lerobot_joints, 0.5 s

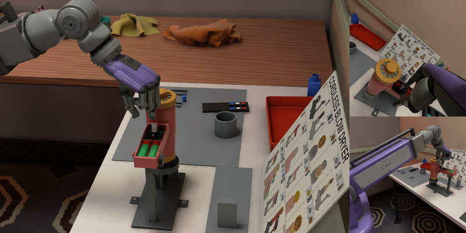R joints -7 111 51 -2 -74 3, 654 85 224, 0 0 -100, 100 8 0, 5, tips 15 31 122, 16 65 123, 7 36 86, -8 32 79, -18 33 70. Torso joints 498. Base. Camera 1076 -865 795, -31 82 -49, 94 33 -4
{"j1.pos": -7.1, "j2.pos": 110.9, "j3.pos": 51.4, "j4.pos": -1.8, "j5.pos": -73.8, "j6.pos": 2.6, "grip.pos": 5, "thumb_x.pos": 15.2, "thumb_y.pos": 30.8, "thumb_z.pos": 121.8, "index_x.pos": 15.6, "index_y.pos": 64.7, "index_z.pos": 122.6, "middle_x.pos": 6.6, "middle_y.pos": 35.9, "middle_z.pos": 86.2, "ring_x.pos": -8.5, "ring_y.pos": 31.5, "ring_z.pos": 78.5, "little_x.pos": -18.4, "little_y.pos": 32.5, "little_z.pos": 70.4, "t1.pos": 497.8, "forward.pos": 0.0, "left.pos": 0.0, "turn_left.pos": 0.0}

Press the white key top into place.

{"j1.pos": -6.9, "j2.pos": 109.7, "j3.pos": 46.7, "j4.pos": -1.7, "j5.pos": -72.6, "j6.pos": 2.5, "grip.pos": 5, "thumb_x.pos": 15.4, "thumb_y.pos": 31.0, "thumb_z.pos": 121.8, "index_x.pos": 15.3, "index_y.pos": 65.1, "index_z.pos": 122.9, "middle_x.pos": 6.6, "middle_y.pos": 36.0, "middle_z.pos": 86.4, "ring_x.pos": -8.4, "ring_y.pos": 31.4, "ring_z.pos": 78.2, "little_x.pos": -17.9, "little_y.pos": 32.9, "little_z.pos": 70.2, "t1.pos": 497.8, "forward.pos": 0.0, "left.pos": 0.1, "turn_left.pos": 0.0}
